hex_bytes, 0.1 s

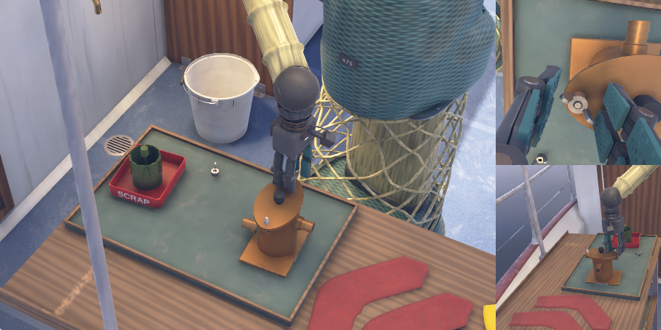R 107 1246 1206, 1 100 -1, -61 0 -79, 45. Camera 2259, 1 71 70, 100 -1 0

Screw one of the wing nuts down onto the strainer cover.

8008008007FA80C55A99A
